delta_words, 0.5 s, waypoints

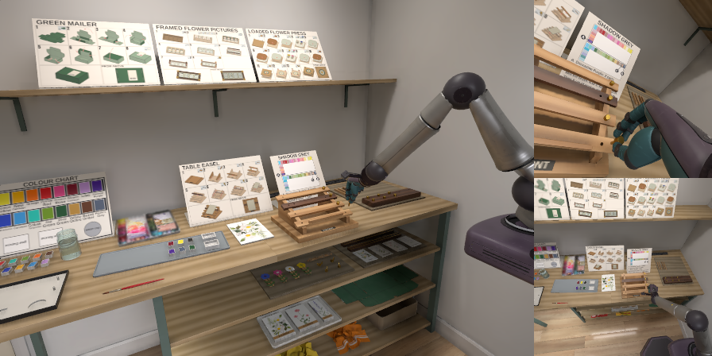R 333 443 1179, -11 95 28, -6 -28 96, 6, tips 16 32 124, 24 52 125, 6 54 125, -10 43 56, -22 42 51. Base. Camera 580, -1 27 96, 100 4 0

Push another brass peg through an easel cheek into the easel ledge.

R left 8 down 20 away 6 tipaway 1 close 6t500508498i499497499m499494497r500500500l501500500 B500500500
